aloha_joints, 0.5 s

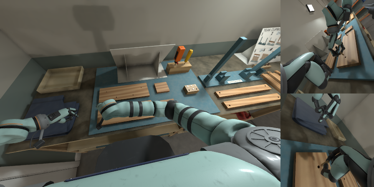R joints 48 4 -67 97 41 -92 76, 357 156 57, 3 1 -100, 77 64 3, 0, tips 15 32 90, 16 49 91, 5 37 56. L joints 42 102 -82 129 46 11 15, 335 286 112, 21 -25 -94, -61 72 -33, 0, tips 18 -37 68, 15 -39 104, 5 -37 62. Torso joints 300. Base. Head -10 52. Camera 101 -11 597, 55 -11 -83, -17 -98 1
[0.729, 1.784, -1.430, 2.253, 0.803, 0.192, 0.266, 0.00, 0.018, -0.037, 0.068, 0.015, -0.039, 0.104, 0.005, -0.037, 0.062, 0.845, 0.069, -1.166, 1.689, 0.715, -1.606, 1.320, 0.00, 0.015, 0.032, 0.090, 0.016, 0.049, 0.091, 0.005, 0.037, 0.056, 0.300, 0.000, 0.000, 0.000, -0.176, 0.908]

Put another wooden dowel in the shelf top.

[0.729, 1.784, -1.429, 2.253, 0.804, 0.192, 0.266, 0.00, 0.018, -0.038, 0.068, 0.014, -0.040, 0.105, 0.005, -0.037, 0.063, 0.846, 0.039, -1.223, 1.640, 0.641, -1.643, 1.330, 0.00, 0.015, 0.035, 0.090, 0.016, 0.046, 0.089, 0.005, 0.038, 0.055, 0.300, 0.000, 0.000, 0.000, -0.173, 0.907]
